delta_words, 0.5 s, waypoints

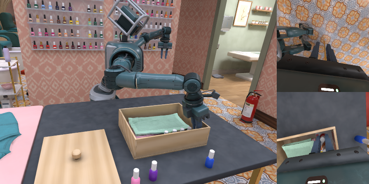R 264 393 643, 29 95 10, 33 0 -94, 15. L 224 262 1513, 0 100 0, 100 0 -1, 23. Base. Camera 457, 2 36 93, 100 -6 0

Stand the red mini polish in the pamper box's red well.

R right 0 open 15 B500500500
